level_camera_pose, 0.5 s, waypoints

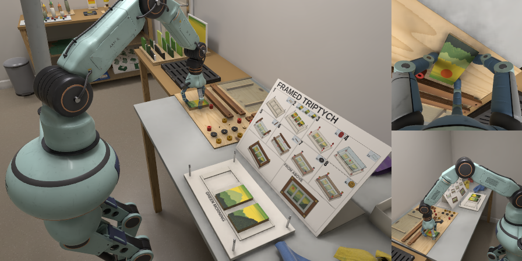R -5 653 1129, 0 100 0, -39 0 92, 70, tips 0 -47 147, 35 22 146, -34 22 147. Base. Camera 1478, 0 59 81, 100 1 0
R499663532500600500461500592070t500500500i500500500m500500500 B500500500

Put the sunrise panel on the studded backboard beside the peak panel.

R498655525500600500461500592055t500515497i495491498m505490498
